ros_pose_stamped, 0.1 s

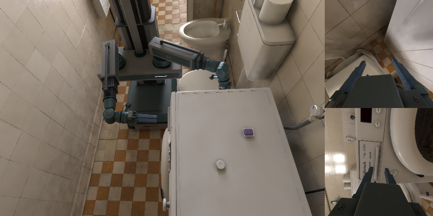R 541 148 769, 1 99 -17, 0 -17 -99, 34. L 288 582 579, 13 22 -97, 87 -50 0, 80. Camera 984 306 1638, -50 -12 -86, -3 99 -12
right_pose: {position: {x: 0.5414, y: 0.1475, z: 0.7688}, orientation: {x: -0.765, y: 0.005, z: -0.004, w: 0.644}}
right_gripper: {position: 0.0344}
left_pose: {position: {x: 0.2879, y: 0.5822, z: 0.5792}, orientation: {x: -0.858, y: -0.496, z: -0.113, w: 0.063}}
left_gripper: {position: 0.0800}

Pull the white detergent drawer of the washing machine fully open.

right_pose: {position: {x: 0.5408, y: 0.1767, z: 0.7686}, orientation: {x: -0.765, y: 0.002, z: -0.001, w: 0.644}}
left_pose: {position: {x: 0.2879, y: 0.5822, z: 0.5791}, orientation: {x: -0.858, y: -0.496, z: -0.113, w: 0.063}}
